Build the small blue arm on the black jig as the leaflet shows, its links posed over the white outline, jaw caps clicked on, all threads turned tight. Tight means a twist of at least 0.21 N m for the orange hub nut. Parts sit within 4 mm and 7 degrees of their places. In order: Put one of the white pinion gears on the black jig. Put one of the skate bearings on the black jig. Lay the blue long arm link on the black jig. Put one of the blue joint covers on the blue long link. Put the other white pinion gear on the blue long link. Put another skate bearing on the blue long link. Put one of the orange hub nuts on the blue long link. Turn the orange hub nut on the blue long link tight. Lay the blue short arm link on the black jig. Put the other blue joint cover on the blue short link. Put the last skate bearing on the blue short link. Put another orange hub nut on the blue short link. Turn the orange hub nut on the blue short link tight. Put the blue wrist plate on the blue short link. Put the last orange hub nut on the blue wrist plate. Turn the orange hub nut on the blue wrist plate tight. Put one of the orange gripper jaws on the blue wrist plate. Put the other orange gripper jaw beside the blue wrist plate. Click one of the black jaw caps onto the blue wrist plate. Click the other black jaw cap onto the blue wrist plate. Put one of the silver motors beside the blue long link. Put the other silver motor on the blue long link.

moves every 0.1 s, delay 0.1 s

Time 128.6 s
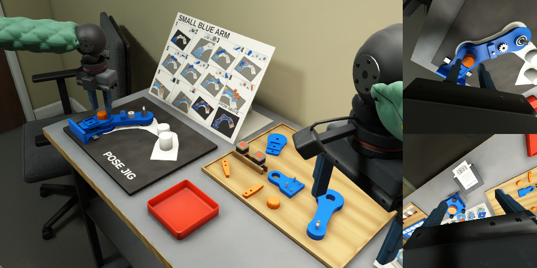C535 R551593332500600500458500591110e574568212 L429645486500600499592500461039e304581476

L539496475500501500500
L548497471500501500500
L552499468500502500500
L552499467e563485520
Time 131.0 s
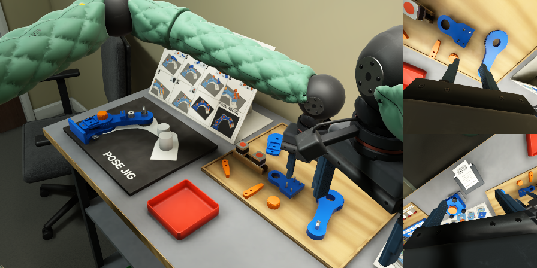C535 R552593332500600500458500591110e574568212 L563643405499600500586500449048e453565463

L521512487e526516480
L512517493e518519487
L505519497e512518492
L501517499
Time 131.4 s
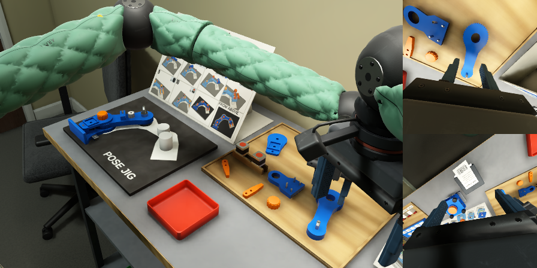C535 R551593332500600500458500591110e574568212 L574649399500600500585500448048e463569456

L499510500
L498504500
hold
hold
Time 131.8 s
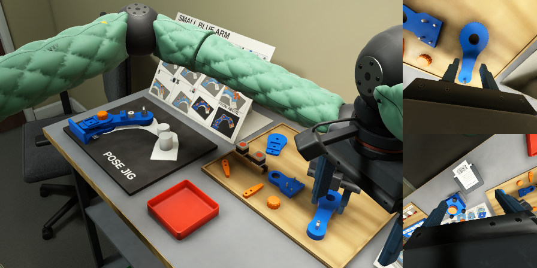C535 R551593332500600500458500591110e574568212 L575654398500600500585500448048e464572455

hold
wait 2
L498499501
L497499502
hold
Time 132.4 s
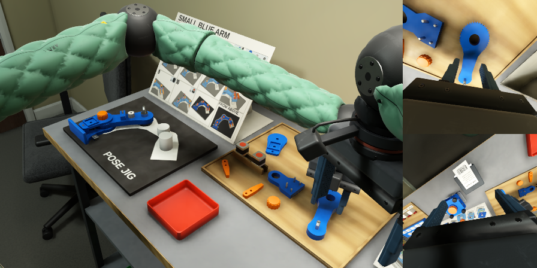C535 R551593332500600500458500591110e574568212 L575655399500600500585500448048e464572455

hold
L499498499
hold
L499503501
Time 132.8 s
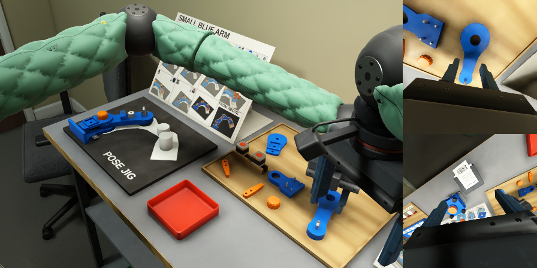C535 R551593332500600500458500591110e574568212 L574655399500600500585500448048e463572456

L499508502
L499512502
L499512501500499500500
L499510501
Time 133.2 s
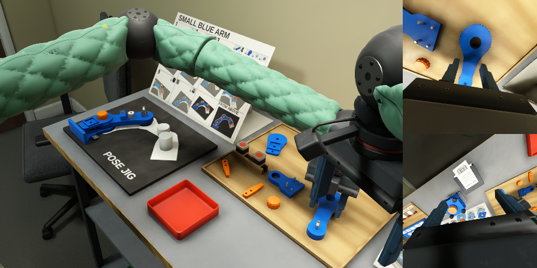C535 R551593332500600500458500591110e574568212 L575659399500600500585500448048e464575456

L498507500e506507495
hold
hold
L499498500500500500460
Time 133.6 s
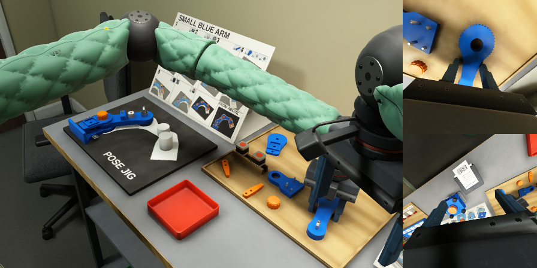C535 R551593332500600500458500591110e574568212 L574662400500600500586500449048e464576455

L499499500500500500460
L499499500500500500460
hold
hold
L498498500500500499465
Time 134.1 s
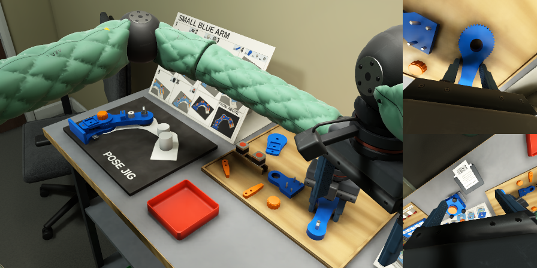C535 R551593332500600500458500591110e574568212 L575662400500600500586500449035e464576455

hold
hold
hold
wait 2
L499495500
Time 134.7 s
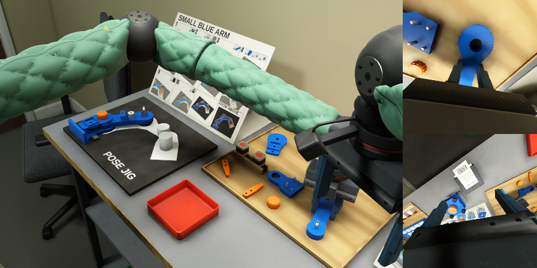C535 R551593332500600500458500591110e574568212 L575662400500600500586500449033e464576456

L498490501
L493479505500498500500
L485468510500495500500
L474461519500491500500e480481515
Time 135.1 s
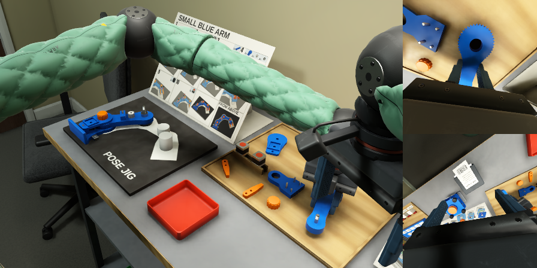C535 R552593332500600500458500591110e574568212 L573656401500600500587500451033e463574457

L464460527500488500500e470477521
L457464534500485500500e462479525
L452473537500483501500e457486527
L451485539500483501500e456492526
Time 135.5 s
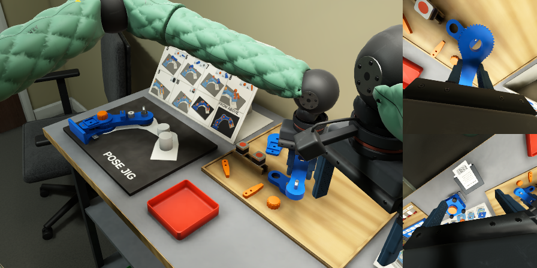C535 R551593332500600500458500591110e574568212 L557641413501600500595499468033e447563467

L450492540500482501500e454496525
L450498539499482501500e454500523
L449498540500482500500e451501522
L449498540500482500500e449502520
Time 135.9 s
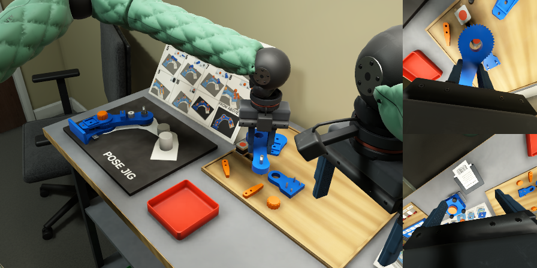C535 R552593332500600500458500591110e574568212 L536638431500600500600500495033e424559479

L449499539500482501500e450503517
L450499539500482501500e450503514
L450498540500482500500e449504512
L449499540500482500500e447505510
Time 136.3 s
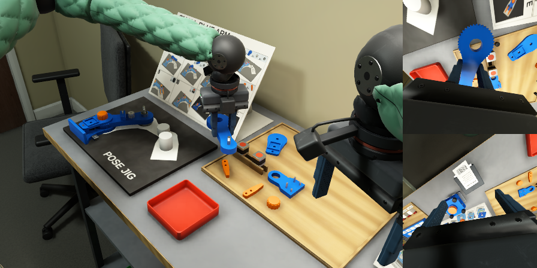C535 R551593332500600500458500591110e574568212 L514638448501600500597499523033e399558487

L450499539500483501500e450506507
L450499538500483501500e449508505
L450498539500482500500e450507502
L451499538500482500500e451508500
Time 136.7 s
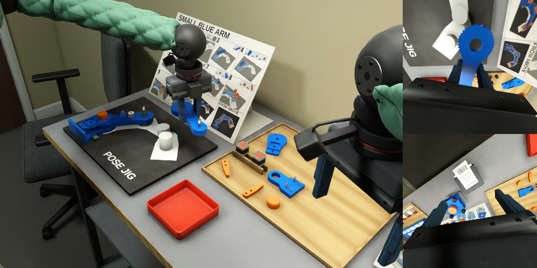C535 R551593332500600500458500591110e574568211 L495638464500600500589500545033e373560491

L453499537500483500500e454508498
L458500533500485500500
L467502526500488501500
L476510518500492501500
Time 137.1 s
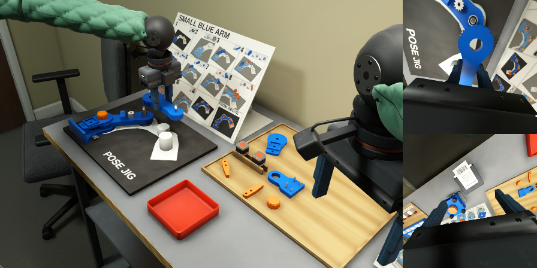C535 R551593332500600500458500591110e574568211 L473639481501600500574500568033e350563490

L485516511500495500500
L492518505501497500500
L497516502e506504502
L499511499
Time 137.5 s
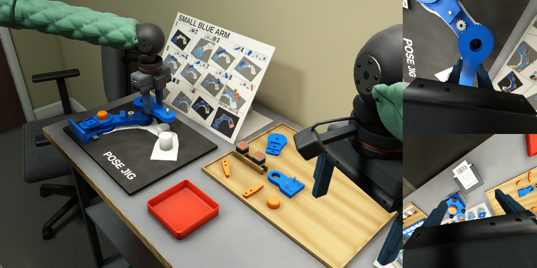C535 R551593332500600500458500591110e574568212 L468646486500600500569500573033e343568490

L499505499
L499501499
hold
hold
hold
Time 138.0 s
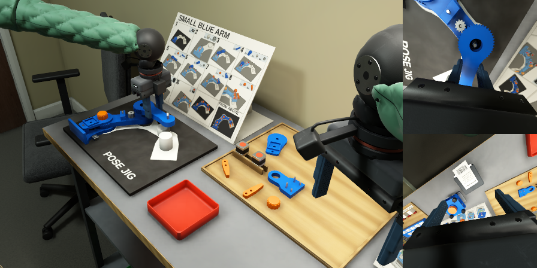C535 R551593332500600500458500591110e574568212 L468649486500600501569500573033e343569490

hold
hold
L500499498
hold
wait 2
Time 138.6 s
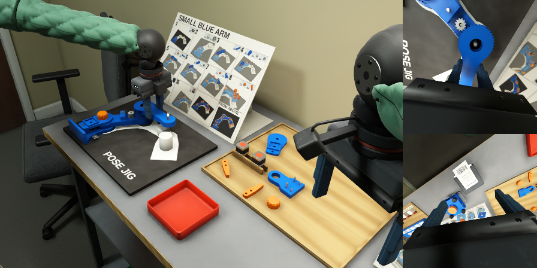C535 R551593332500600500458500591110e574568212 L468649485500600500569500573033e344569490

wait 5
L499499499499500500500
L498500499
L498502500499500500500
L498503500
L499503499
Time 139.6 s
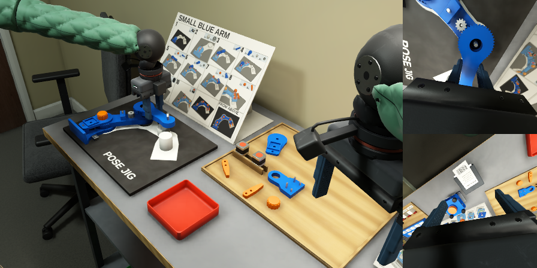C535 R551593332500600500458500591110e574568212 L468650485500600499569501573033e344569490

L500503499
L500504499
L499504500
L499504500
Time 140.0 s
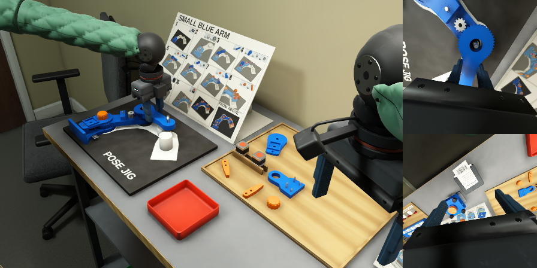C535 R551593332500600500458500591110e574568212 L468652485500600499569501573033e344570490

L499504499
L499503499
hold
L499498499
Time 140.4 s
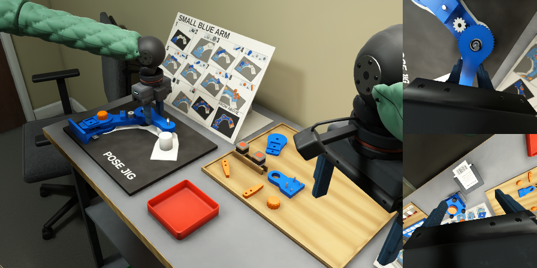C535 R551593332500600500458500591110e574568212 L468654485500600499569501573033e344571490

hold
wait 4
L499499500500500500510
L499499500500500500508
hold
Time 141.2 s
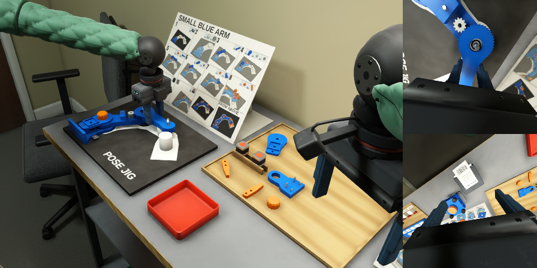C535 R551593332500600500458500591110e574568212 L468654485500600499569501573033e344571490

hold
hold
L499495499
L499490499
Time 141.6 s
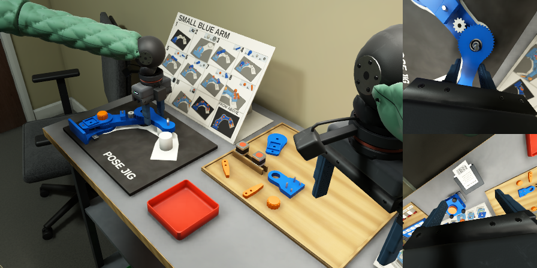C535 R551593332500600500458500591110e574568212 L468654485500600499569501573041e344571490

L500483498
L503477497500498500503
L510481491500492500500
L519489484500486500500e527490503
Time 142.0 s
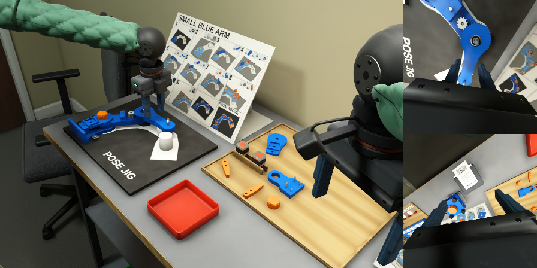C535 R551593332500600500458500591110e574568212 L469647484500600499566501575043e344569490

L531495475500478500500
L541497467500471500500
L546499462500467500500e559492504
L548499461500466500500e563490501
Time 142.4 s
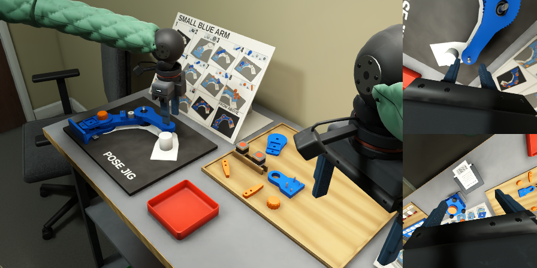C535 R551593332500600500458500591110e574568212 L484645472500600499535501594044e358565491

L548497464500466500500e564490497
L548498467500465500500e562494495
L550498472500465500500e562494492
L551499478500466500500
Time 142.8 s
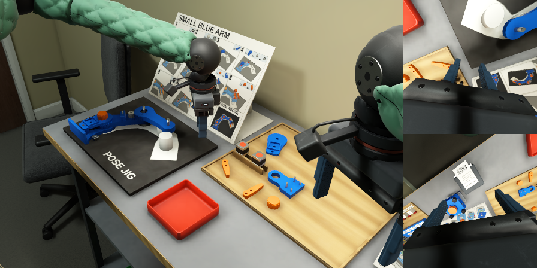C535 R551593332500600500458500591110e574568212 L503645459500600499489501599044e384560490

L552499486500466499500
L553498495501466499500
L556498504501466500500e557503483
L556499512500468499500e555503481
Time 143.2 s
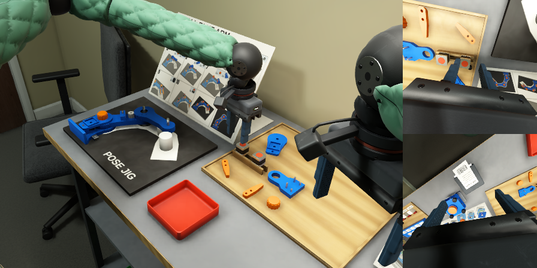C535 R551593332500600500458500591110e574568212 L530645452499600500435500576044e409559485

L551501519500471499500e549508482
L543505523501476499500e542513484
L530512521501483499500e533518488
L520518516500489499500e526520491
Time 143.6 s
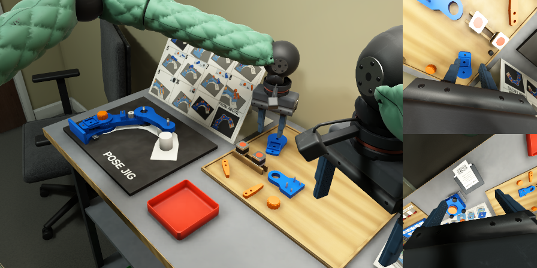C535 R552593332500600500458500591110e574568212 L552647460499600500410500545044e428560478

L509520510500494499500e518518494
L502519505
L499511501
L498505500
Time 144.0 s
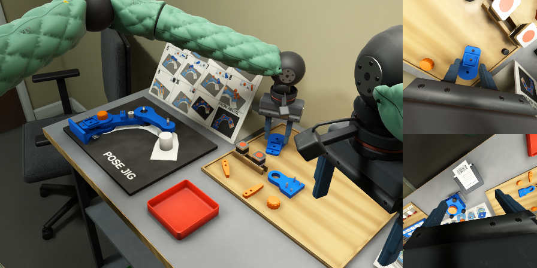C535 R551593332500600500458500591110e574568212 L557655463500600499407500537044e434565476

hold
L498500500
hold
hold
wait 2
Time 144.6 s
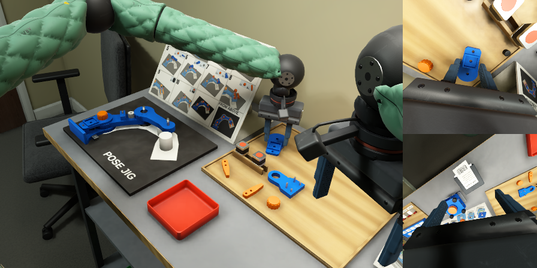C535 R551593332500600500458500591110e574568212 L556657463500600500407500537044e434566476

hold
L498498501
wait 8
L498501500
L498504501500499500500
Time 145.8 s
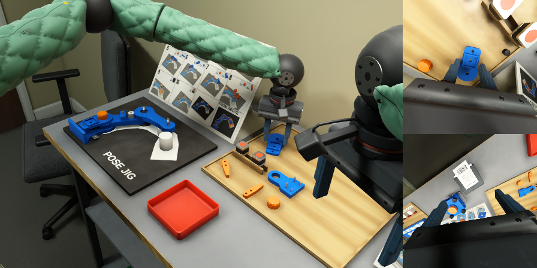C535 R551593332500600500458500591110e574568212 L556657463500600500407500538044e434566476

L499506501
L499506501
L498504501
L498502500
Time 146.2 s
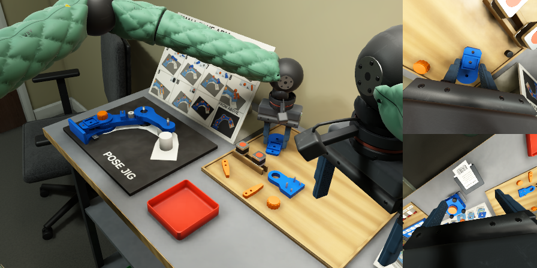C535 R551593332500600500458500591110e574568212 L556660464500600500407500537044e435568476

hold
L499499500
L499499500501500500460
L499499500501500500460
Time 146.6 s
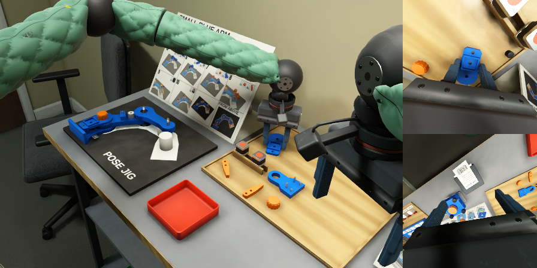C535 R551593332500600500458500591110e574568212 L556661464500600500407500537044e434569476

L499498500500500500460
L498498500500500500465
hold
hold
hold
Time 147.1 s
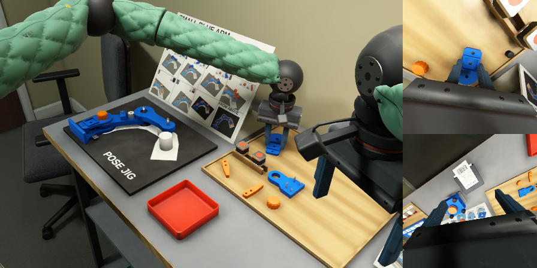C535 R551593332500600500458500591110e574568212 L556661464500600501407499537034e435568476

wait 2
L499495500
L498490499
L493479497500501499500e501493499
L486469493500503500500e492485501
L472462487499506500500e481482506
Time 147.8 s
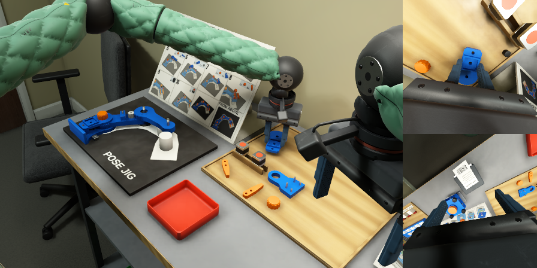C535 R552593332500600500458500591110e574568212 L555657463500600501407500537034e433565476

L459461482499508500500e470482510
L449465482500511500500e462483512
L442474485500513501500e457488513
L440484492499514501500e454496514
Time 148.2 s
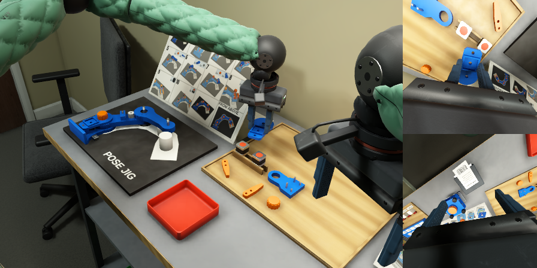C535 R551593332500600500458500591110e574568212 L539641456501600501413500549034e417555481

L439491498499515501500e451500514
L441497505499515501500e451504512
L440499511500516501500e448507511
L442500518500516501500e448510509
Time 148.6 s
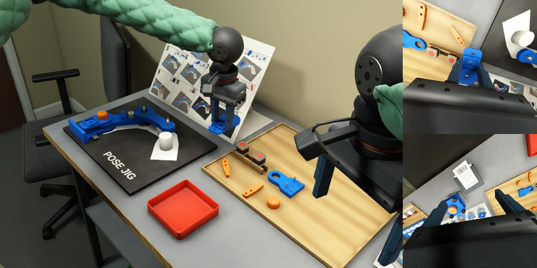C535 R551593332500600500458500591110e574568212 L513637455501600500426500567034e393552487

L445499523499515500500e446511507
L445499527499515500500e446512504
L446499531500515501500e448512501
L447499534500515501500e448514499
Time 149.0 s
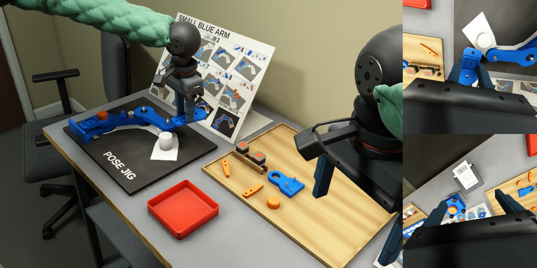C535 R551593332500600500458500591110e574568211 L489637465501600500443501582034e367556490

L448499535500515500500e447517497
L448499535500515500500e449515494
L451499535501514500500e455513492
L460499529501512501500
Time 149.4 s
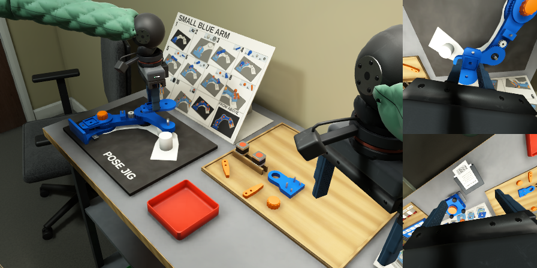C535 R551593332500600500458500591110e574568211 L466637480501600499464501593034e341563488

L467500523500510501500
L477503516500507500500
L486507509501504500500
L493509503
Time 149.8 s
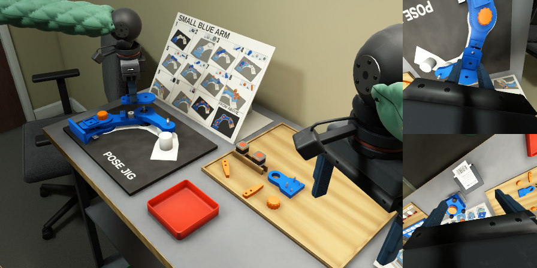C535 R551593332500600500458500591110e574568212 L452638491501600499479501598034e326568485

L497510500500501500500
L499506499
L500502500
hold
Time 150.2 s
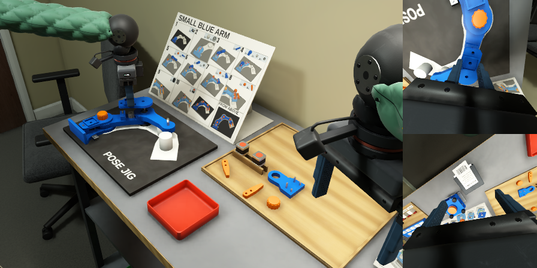C535 R551593332500600500458500591110e574568212 L450642492500600500481500598034e324570485

L499499499
hold
hold
hold
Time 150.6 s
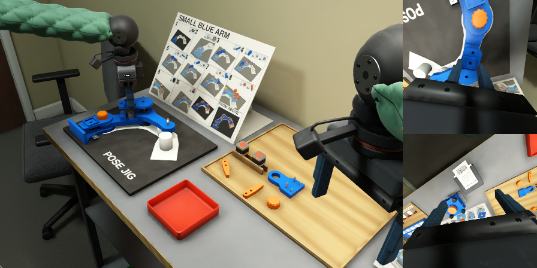C535 R551593332500600500458500591110e574568212 L450642492500600500481500598034e324570485

hold
L500498499
L501498498
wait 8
L499499499
hold
L498500499
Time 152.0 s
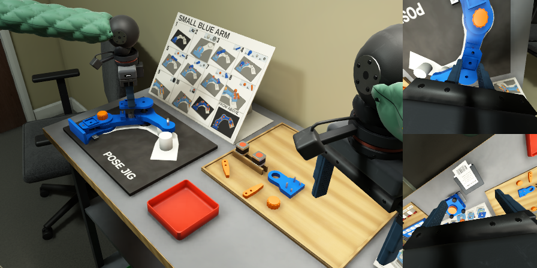C535 R551593332500600500458500591110e574568212 L450643492500600500481500598034e325570485

L498501499
L499503499501500500500
L500503499
L500503499
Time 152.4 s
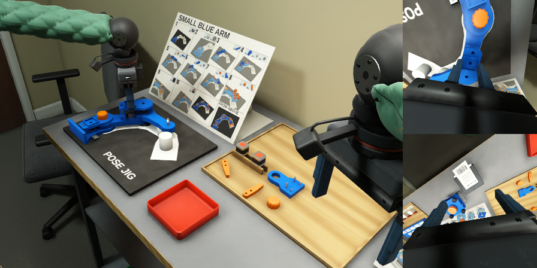C535 R551593332500600500458500591110e574568212 L450644492500600500481500598034e325570485

L499504499e506498502
L499504499
L499504499
L499504499
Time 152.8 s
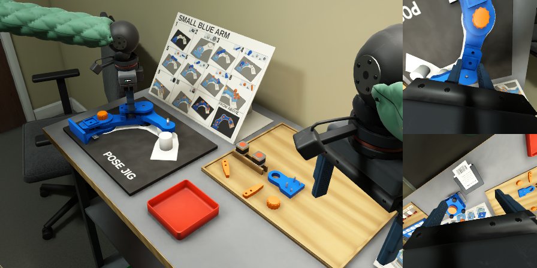C535 R551593332500600500458500591110e574568212 L450646492500600501481499598034e325570485

L499504500
L500504500
L500504499
L499502499
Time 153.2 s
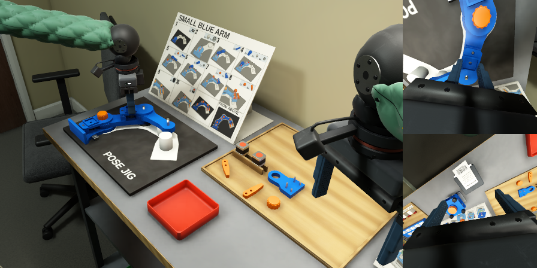C535 R551593332500600500458500591110e574568212 L450649492500600501481500598034e325571485

L499500499
L500498499
hold
hold
hold
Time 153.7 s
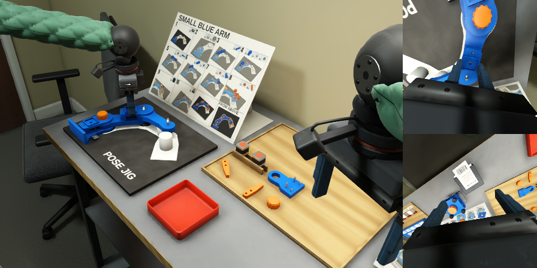C535 R551593332500600500458500591110e574568212 L450649492500600501481499598034e325571485

hold
hold
L499499499500500500510
L499499499500500500508
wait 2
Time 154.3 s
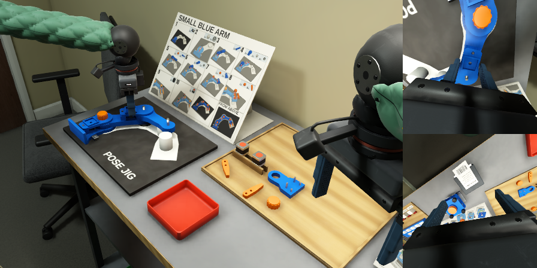C535 R551593332500600500458500591110e574568212 L450649492500600501481500598043e325571485

L499497500
L499493499
L502485498
L506478496500499500500
